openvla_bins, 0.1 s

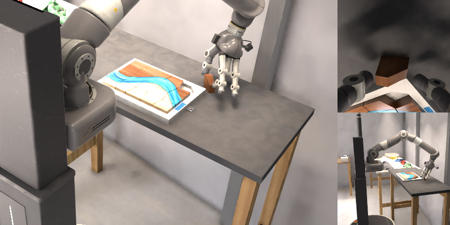R 150 -127 1672, -40 81 44, 35 57 -74, 60, tips 0 -43 176, 30 122 159, 0 40 178, -30 124 157. Base. Camera 926, 9 -80 -59

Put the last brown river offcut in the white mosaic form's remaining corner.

128 131 130 128 128 128 93 128 128 128 128 128 128 128 128 128 128 128 128 128 128 128
